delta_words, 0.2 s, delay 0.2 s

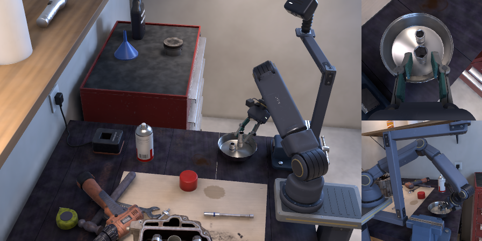R 253 1086 1325, -56 70 -45, -62 0 78, 36. Camera 2000, 1 61 80, 100 -1 0

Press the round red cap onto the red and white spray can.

R right 2 up 8 away 2 tipaway 0 open 2
